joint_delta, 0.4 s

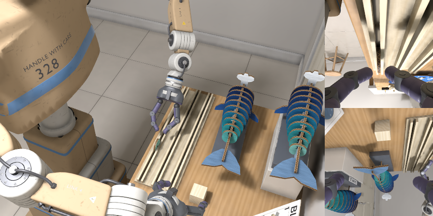R joints 80 25 -74 41 -71 29 -64, 543 -160 209, 11 74 -67, -99 15 0, 89, tips 0 -53 146, 0 53 146. L joints 78 43 -123 101 -13 10 -34, 352 121 69, 4 -72 -69, 100 5 0, 15, tips 0 16 146, 0 -16 146. Torso joints 565. Base. Camera 678 -601 1007, -28 63 -73, 91 41 0

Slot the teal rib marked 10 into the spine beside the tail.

R500500500500500500500499t500500500i500500500 L460450510456517485502495t500495500i500505500 B500500500
